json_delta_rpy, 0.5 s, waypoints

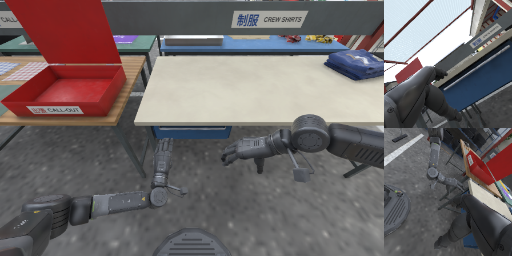R 339 -168 897, 0 0 -100, 28 96 0, 96, tips 15 -12 123, 21 104 125, 4 106 126, -12 107 122, -28 104 102. L 496 103 745, 83 -5 -55, -55 4 -84, 96, tips 15 12 123, 21 -106 124, 4 -106 125, -12 -107 121, -28 -103 103. Base. Head 0 45. Camera 100 -1 1360, 66 0 -75, 0 -100 0

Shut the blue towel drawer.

{"right": {"position": {"x": -3.9, "y": -5.8, "z": 0.5}, "rotation": {"roll": 0.1, "pitch": 0.0, "yaw": -1.1}, "thumb": {"thumb_x": 0.0, "thumb_y": -0.3, "thumb_z": 0.4}, "index": {"index_x": 0.0, "index_y": 1.0, "index_z": -0.1}, "middle": {"middle_x": 0.1, "middle_y": 0.2, "middle_z": 0.0}, "ring": {"ring_x": 0.1, "ring_y": -0.1, "ring_z": 0.0}, "little": {"little_x": 0.0, "little_y": 0.3, "little_z": 0.1}}, "left": {"position": {"x": -57.1, "y": 24.2, "z": 21.4}, "rotation": {"roll": 0.5, "pitch": 4.7, "yaw": -3.1}, "thumb": {"thumb_x": 0.1, "thumb_y": 0.1, "thumb_z": -0.1}, "index": {"index_x": -0.1, "index_y": -0.1, "index_z": 0.3}, "middle": {"middle_x": -0.1, "middle_y": -0.4, "middle_z": 0.1}, "ring": {"ring_x": -0.1, "ring_y": -0.8, "ring_z": 0.1}, "little": {"little_x": -0.2, "little_y": -1.4, "little_z": -0.4}}, "base": {"forward": 0.1, "left": 0.0, "turn_left": 0.0}}
